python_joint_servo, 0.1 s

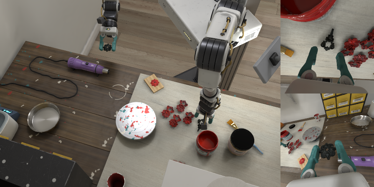R joints 44 60 29 121 -86 -43 0, 451 -100 196, 51 77 -38, 84 -55 0, 40. L joints 40 62 -7 132 -24 -15 15, 203 340 39, 0 0 -100, 57 -82 0, 49. Torso joints 765. Camera 635 724 1256, -17 -45 -88, -89 45 -6
right.servo_j([0.775, 1.055, 0.501, 2.116, -1.504, -0.753, -0.007])
right.gripper.move(0.040)
left.servo_j([0.692, 1.076, -0.116, 2.304, -0.412, -0.256, 0.255])
left.gripper.move(0.049)
torso.move(0.765)

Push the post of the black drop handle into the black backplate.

right.servo_j([0.807, 1.026, 0.456, 2.078, -1.597, -0.800, 0.092])
right.gripper.move(0.030)
left.servo_j([0.702, 1.072, -0.112, 2.305, -0.418, -0.253, 0.255])
